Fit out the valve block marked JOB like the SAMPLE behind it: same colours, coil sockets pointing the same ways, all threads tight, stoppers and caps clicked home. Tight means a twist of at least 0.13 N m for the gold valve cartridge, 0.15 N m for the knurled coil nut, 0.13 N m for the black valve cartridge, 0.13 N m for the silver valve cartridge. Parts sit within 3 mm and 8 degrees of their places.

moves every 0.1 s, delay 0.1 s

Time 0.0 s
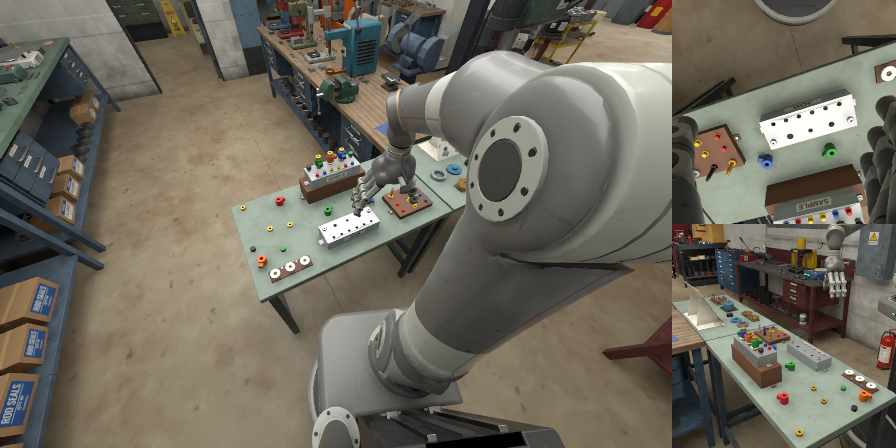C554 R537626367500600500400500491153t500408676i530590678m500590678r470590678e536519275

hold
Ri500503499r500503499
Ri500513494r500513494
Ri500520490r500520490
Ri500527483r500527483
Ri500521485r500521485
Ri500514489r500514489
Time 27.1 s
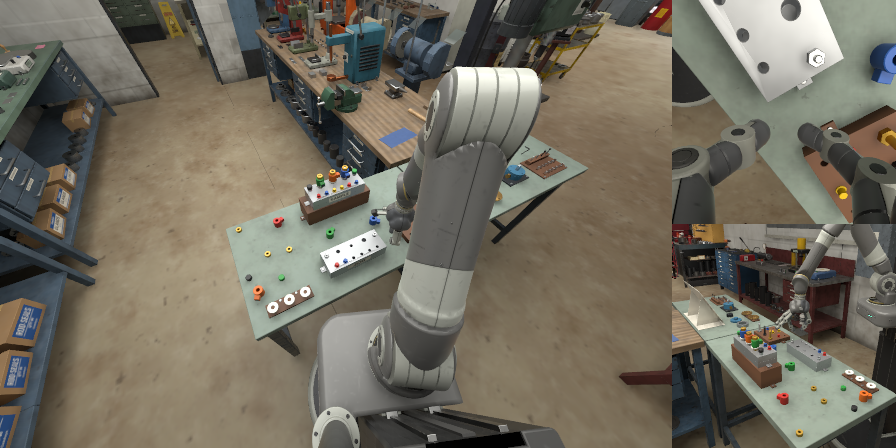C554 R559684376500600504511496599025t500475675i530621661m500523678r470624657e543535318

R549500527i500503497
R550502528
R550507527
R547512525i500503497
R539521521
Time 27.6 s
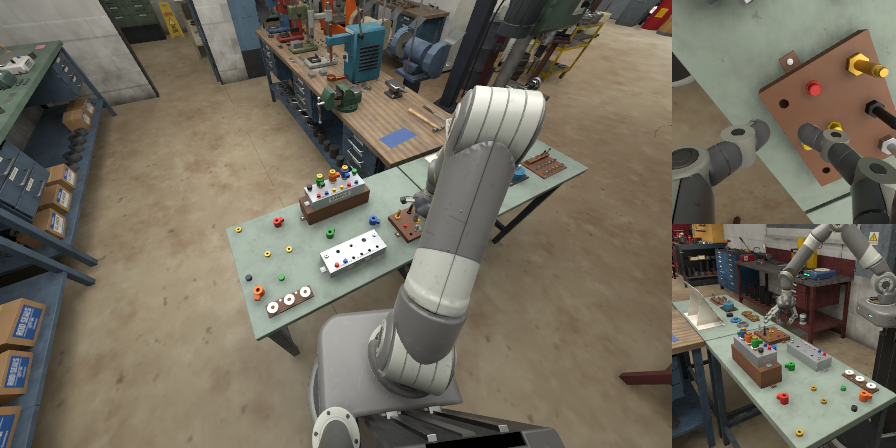C554 R586686391500600504511496599025t500475675i530619662m500523678r470624657e557544327

R528529516i500503497
R516530509i500507494
R505525504i500507494
R499517500i500507493
R499509500i500503497
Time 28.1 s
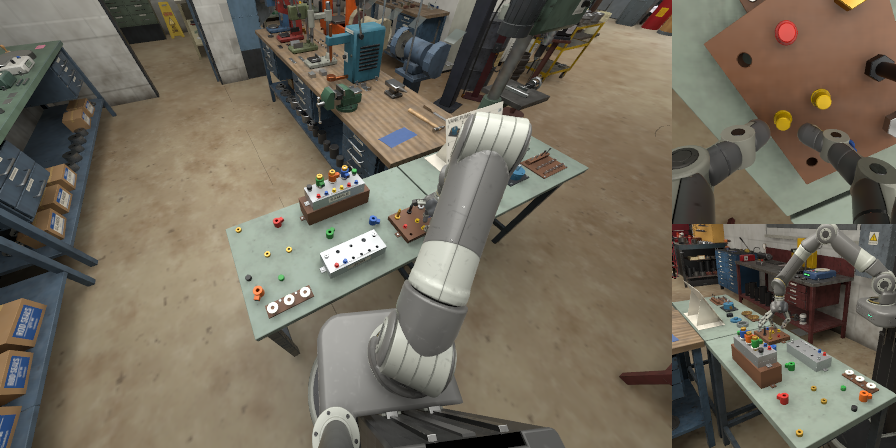C554 R600699398500600503511497599025t500475675i530622660m500523678r470624657e566558337

hold
R500501500
hold
hold
R499500500t500503501m500495500
R499499500t500504501
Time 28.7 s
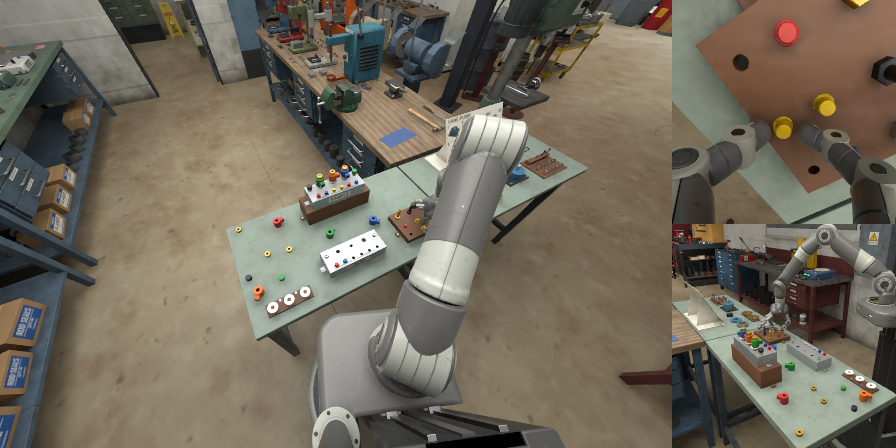C554 R600702398500600504511496599024t500475675i530625656m500523678r470624657e567559338

R499499500500499500500m500495500
Rt500505500m500495500
Rt500506500m500495500
Rt500506500m500495500
Rt500502499i500499501m500496499
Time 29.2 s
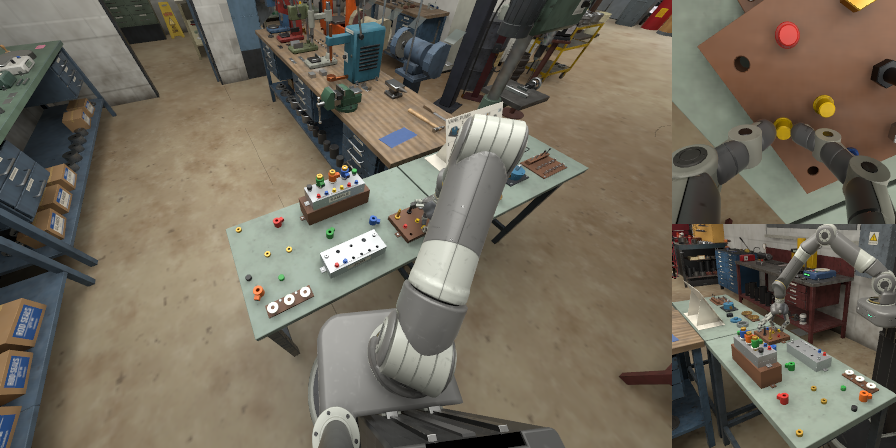C554 R600701398500600504510496599012t500481676i530625656m500516679r470624657e567559337

R500500500500499500500t500505497i500495504m500490495r500496504
R500495500t500509496i500493506m500484493r500493506
R500487500t500510496i500493506m500484493r500493506
R498474499t500511496i500492506r500492506
R494463497i500492506r500492506
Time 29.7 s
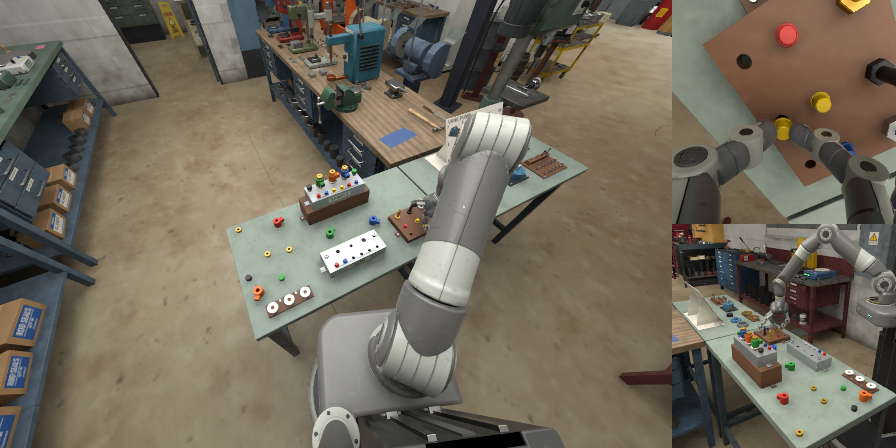C554 R600697398500600504510496599010t500482676i530618663m500514678r470618663e566557336

R482456491i500492505r500492506
R469458485500501500500i500492505r500492505
R457471479i500492505r500492505
R450487475i500492505r500492505
R447499473499501500500i500492505r500492504
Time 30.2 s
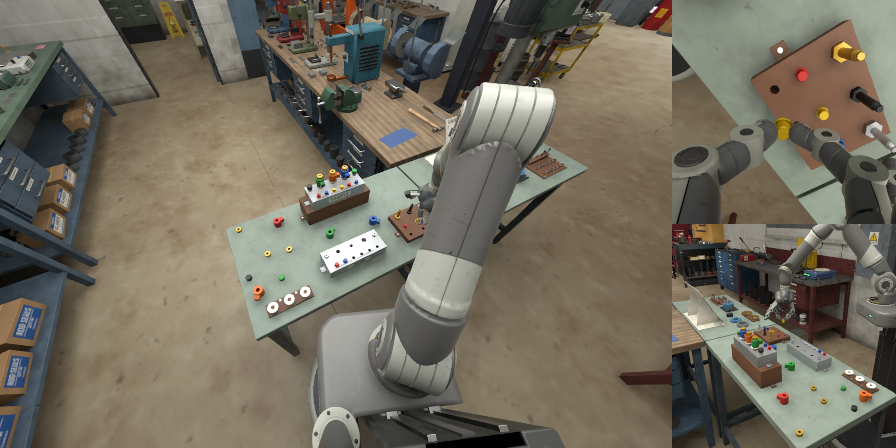C554 R584678390501600506510494599009t500482676i530606671m500514678r470606671e556541324

R446504473i500492504
R446506473
R446506473r500495502
R446506473499501501500i500497501
R446506473
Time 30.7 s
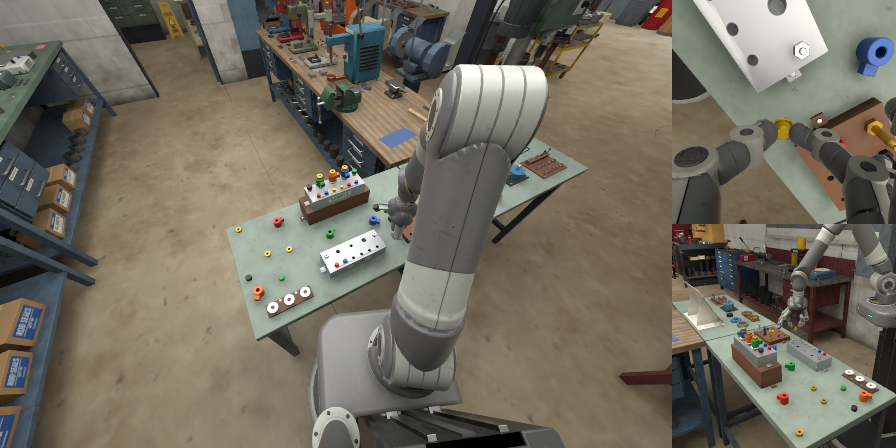C554 R554680375501600505512495599009t500482676i530596675m500514678r470597675e541533315

R446506473
R447506473499501500500
R451508475
R457510479
R467512483500500501500
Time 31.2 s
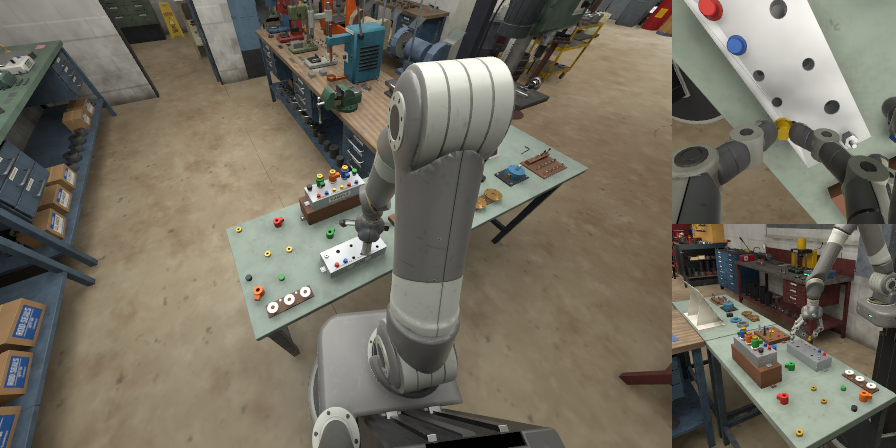C554 R526684361501600504514496599009t500482676i530594676m500514678r470595676e528530309

R478513488
R488511494
R496507499
R500503500
hold
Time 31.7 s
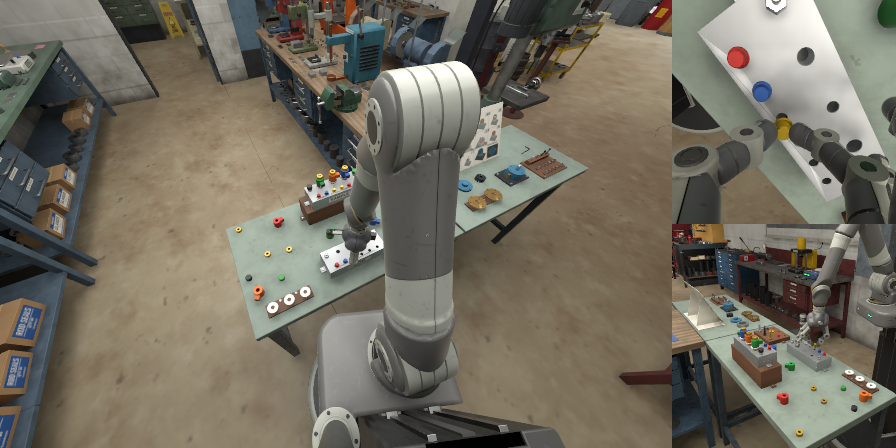C554 R517690357501600504514496599009t500482676i530594676m500514678r470595676e522532311

hold
hold
hold
R500502500
R500505500
R500505500
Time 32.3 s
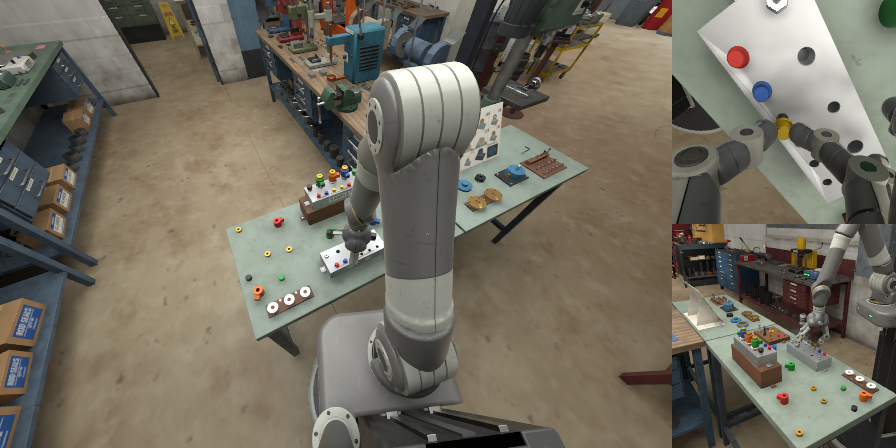C554 R517691357500600504514496599009t500482676i530594676m500514678r470595676e522532312

R500505500
R500504500
R500504500
R500505500
R500505500
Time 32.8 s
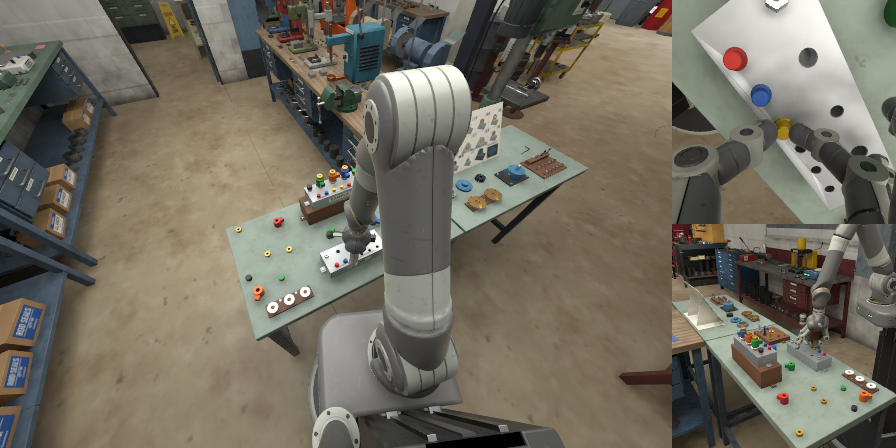C554 R517693357500600504514496599009t500482676i530594676m500514678r470595676e522533314

hold
hold
Rt500508497m500488496
Rt500503499m500496499
R500500500t500499500m500501500
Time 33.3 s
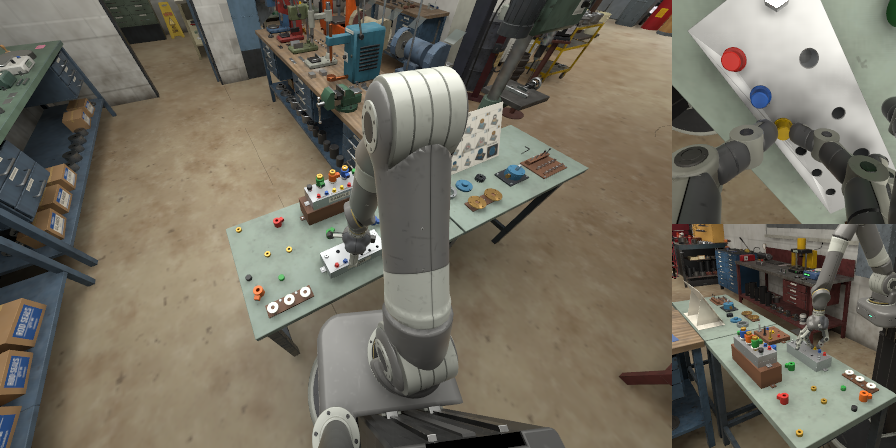C554 R517694357500600504514496599010t500482676i530594676m500515678r470595676e522534315

Rt500498500m500502500
Rt500497500m500503500
Rt500496500m500503500
hold
Ri500513494m500502500r500512494
Ri500517491m500502500r500520489
Ri500519488r500520488
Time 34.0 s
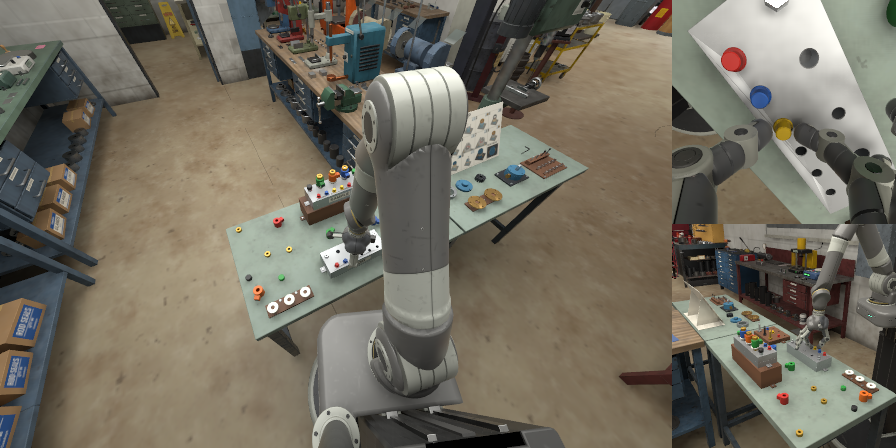C554 R517694357500600504514496599020t500477676i530602673m500520678r470601673e522534315

Ri500515489r500516489
R500499500i500513490r500511491
R500498500r500507494
R500495500i500505496r500504496
R500492499i500503498
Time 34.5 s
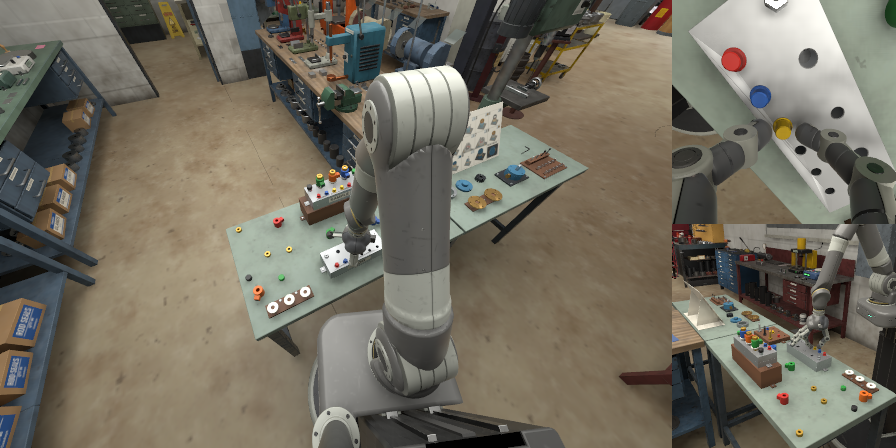C554 R517693357500600504514496599021t500477676i530622659m500521678r470623659e522534315

R500491498r500502499
R500493496
R499496491
R498499487
R499504491
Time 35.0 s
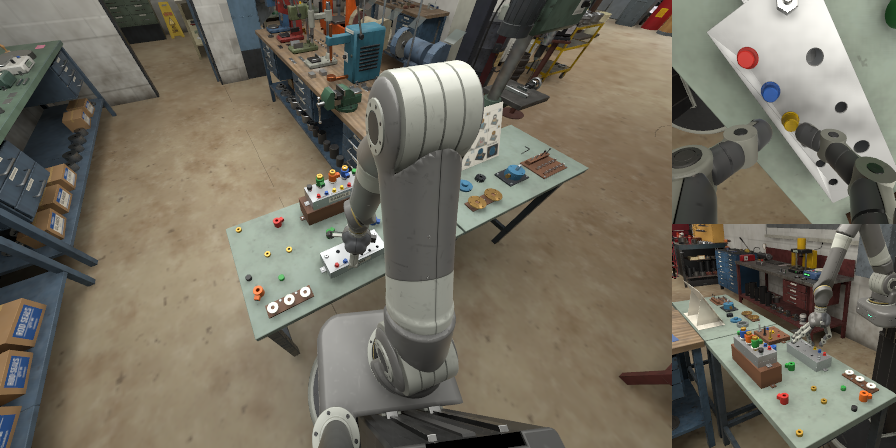C554 R517690354500600504514496599021t500477676i530625657m500521678r470625657e522531310

R500508497
R500510500
R500512499
R500512498
R500510497m500504504
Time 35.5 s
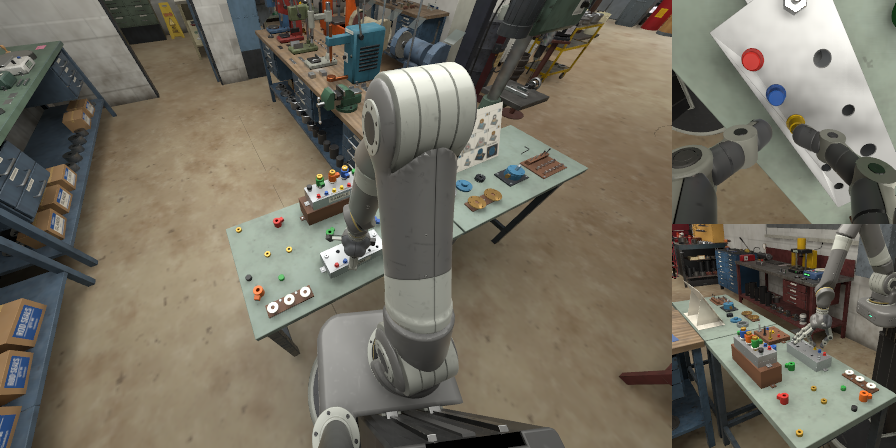C553 R517692354500600506513494599018t500477676i530625657m500518675r470625657e521532312

Rm500506505
hold
R500508496t500498500m500509506
R500502497m500510507
R500495497m500511507
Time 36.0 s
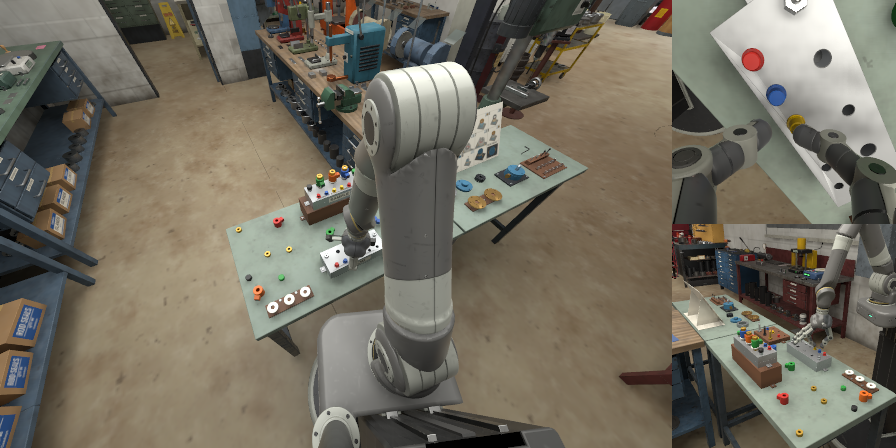C553 R517692353501600506513494599020t500476676i530625657m500519676r470625657e521532312

R501491500m500510505
R504489503
R515487510499501500500m500497498
R527487520500503500500m500495497
R538491528500503500500m500495497
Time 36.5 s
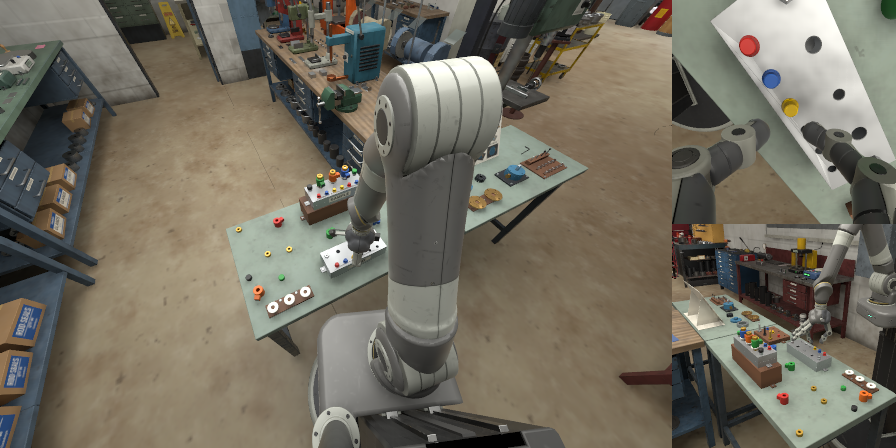C554 R521686356501600505515495599029t500475676i530625657m500527681r470625657e524529307

R546495533499503500500
R549498535499504500500
R549500535500504500500
R548501535501504500500
R548500535501504499500
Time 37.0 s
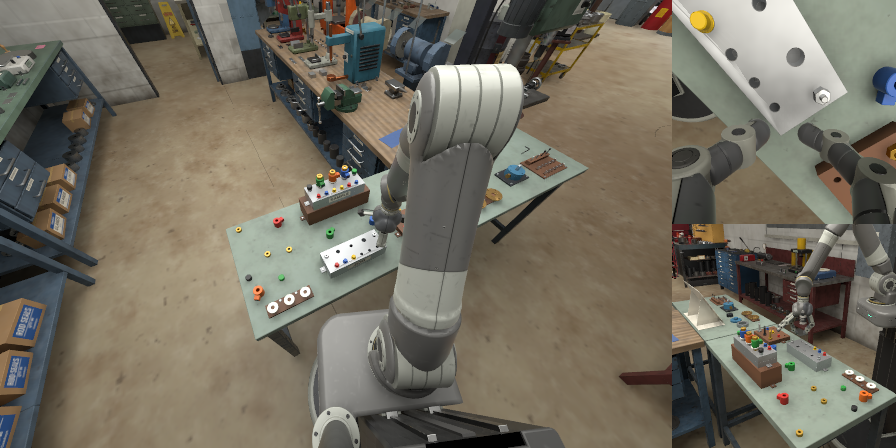C554 R547684374500600503522497598025t500475676i530625657m500523678r470625657e535533315

R548500535501504499500
R549500534501504500500
R549500534500504500500
R549501535500503499500
R548506535501503499500
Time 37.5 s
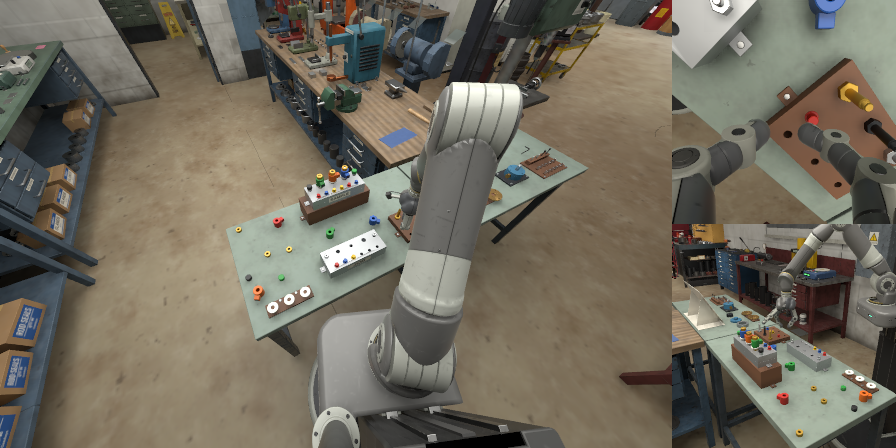C554 R573684393501600503529497596025t500475676i530625657m500523678r470625657e547542327

R546511532501504500500
R538521526501503500500
R528529520501502499500
R515531512
R505527505
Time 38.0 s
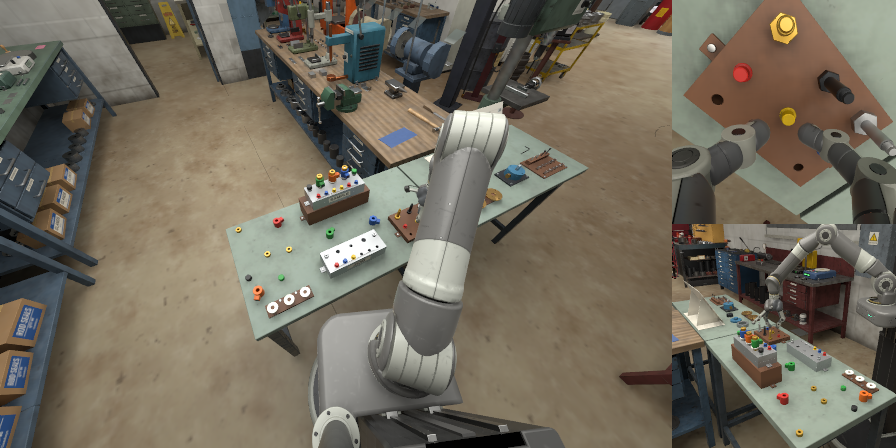C554 R594695407501600503534497594025t500475676i530625657m500523678r470625657e559558339

R500518501
R499509499
R499504499501501500500
hold
R500501500
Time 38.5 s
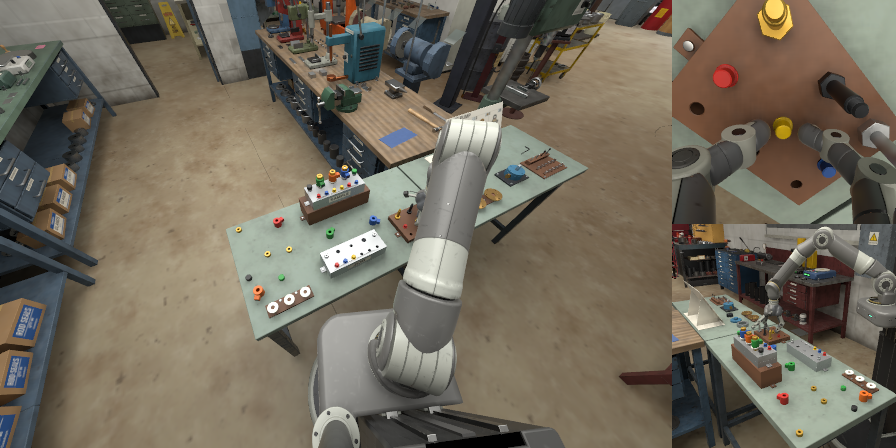C554 R595702408501600504534496594025t500475676i530625657m500523678r470625657e561563343

hold
Rt500504500m500495500
R499500500t500505500m500494500
R499499501500499500500
Rt500505500m500494500
Rt500505500m500494500
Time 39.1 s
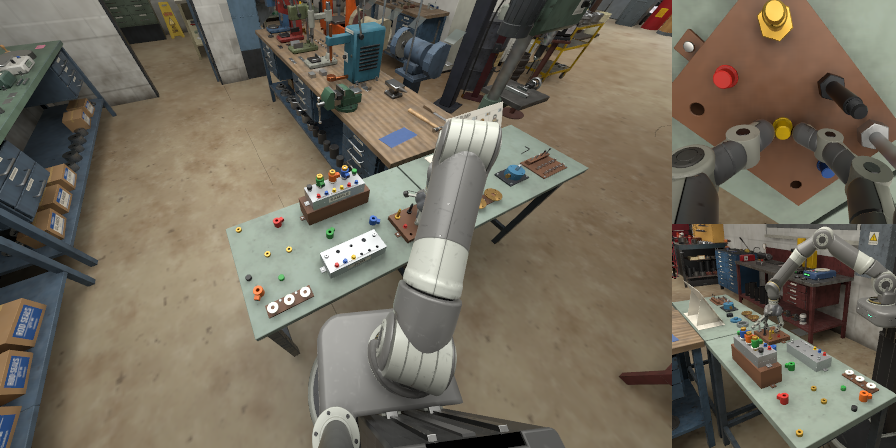C554 R595701408501600504534496594015t500479676i530625657m500518678r470625657e561563343

Rt500505500m500494500
Rt500502499m500495498r500499501
R500501499500499500500t500506497i500497503m500489495r500496504
R500500500t500510495i500492506m500484492r500493506
R500495500i500491508m500484493r500491507
R500488500t500511496i500492506m500484493r500491507
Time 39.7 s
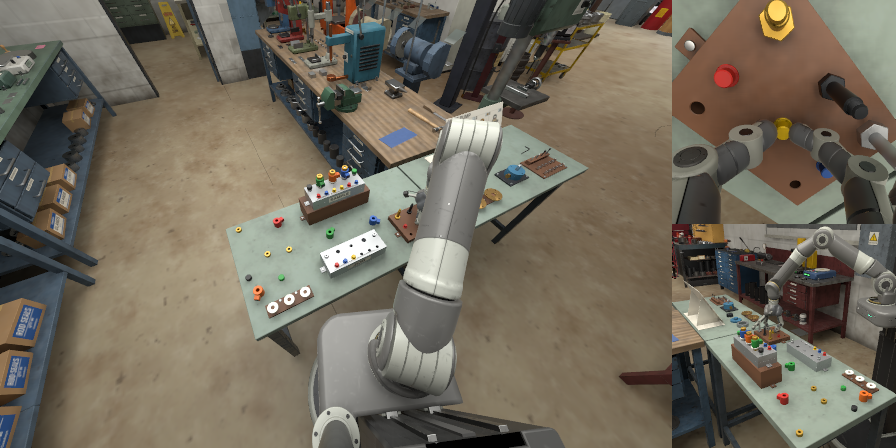C554 R595701408501600504533496594010t500482676i530619662m500514678r470618663e561563343

R499476499i500492506r500494505
R496464497i500492505r500497502
R487457491500498500500i500492505
R477458484500497500500i500492505r500498501
R466470477500495500500i500492505r500497502
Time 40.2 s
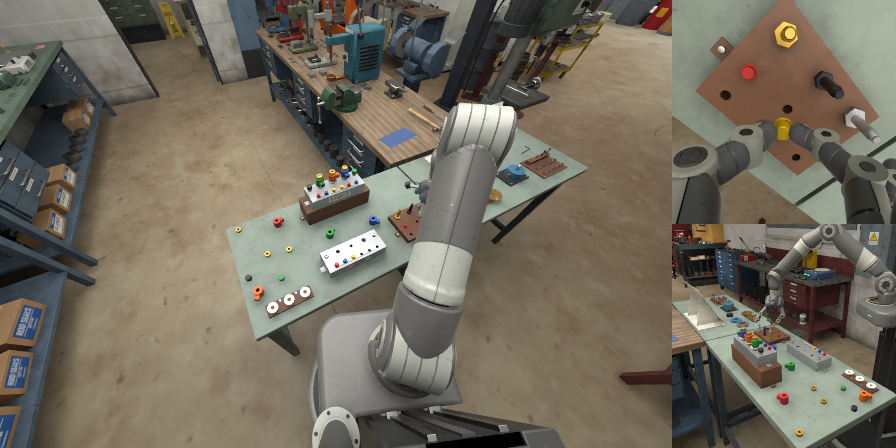C554 R591684405501600505531495595009t500482676i530607670m500514678r470609670e557553336

R458485472499494500500i500493504r500496502
R455497470499494500500
R454503469499494500500
R454506468499494500500i500498501r500496502
R454506468499493500500
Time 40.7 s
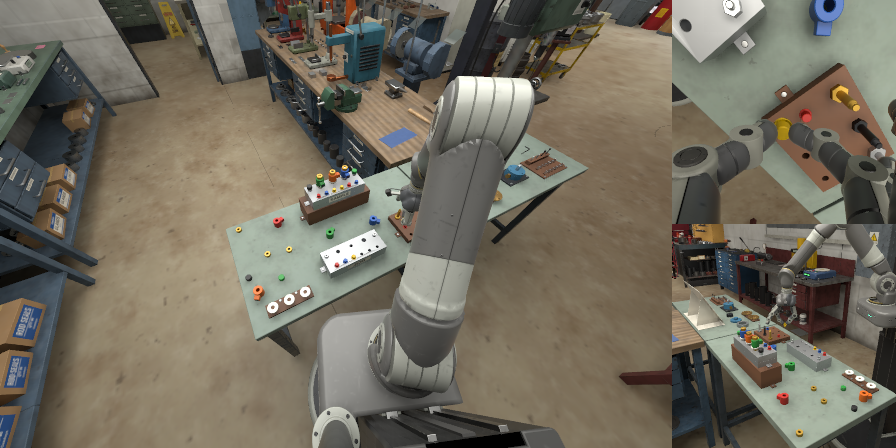C554 R567679390501600505520495598009t500482676i530599675m500514678r470604672e547539323

R453506468499493501500i500498501r500495502
R454506469499494501500
R454506469499494500500r500496502
R454507469499494500500i500499500r500496502
R458508471499494501500
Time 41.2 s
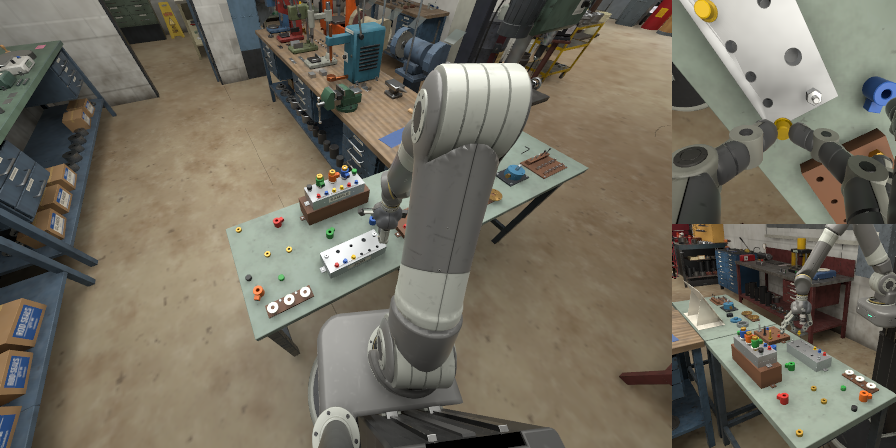C554 R542682372501600505508495600009t500482676i530597676m500514678r470597675e536532314

R464510475500494501500
R473512481500496500500i500498501
R481513487499498500500
R490511494
R498507499
